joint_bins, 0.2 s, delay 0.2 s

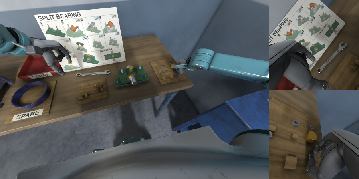R joints 67 72 -73 121 38 -74 80, 490 -364 11, 0 0 -100, 91 -41 0, 6, tips 18 32 107, 18 61 107, 6 44 66. L joints 99 60 -75 124 69 -79 53, 496 216 180, 0 0 -100, -98 21 0, 40, tips 16 -9 124, 15 -84 126, 6 -43 74. Torso joints 259. Base. Camera 155 -14 449, 52 -11 -85, -20 -98 0

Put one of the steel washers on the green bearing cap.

137 114 133 137 135 111 122 0 128 128 128 128 128 128 128 128 127 128 128 128 128 128 128 128 105 128 128 128 128 128 128 128 128 128 128 128 128 128
